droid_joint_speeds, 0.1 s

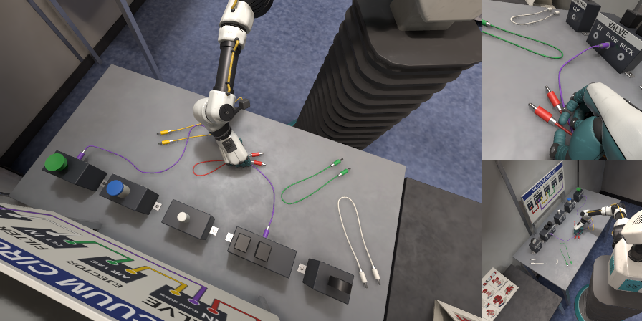R joints -22 68 77 121 -49 -54, 287 -509 1, -11 32 -94, 94 33 0, 2, tips 17 31 106, 19 53 108, 7 43 74, -10 41 66, -22 39 59. Torso joints 449. Base. Camera 567 -541 718, -35 2 -94, 3 100 0

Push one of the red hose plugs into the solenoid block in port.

[0.19, -0.08, -0.24, -0.07, -0.60, -0.54, 1.00, 0.000, 0.000, 0.000, -0.001, -0.015, -0.001, 0.000, 0.000, 0.000, 0.000, 0.000, 0.000, 0.000, 0.000, 0.000, 0.000, 0.000, 0.000, 0.00]
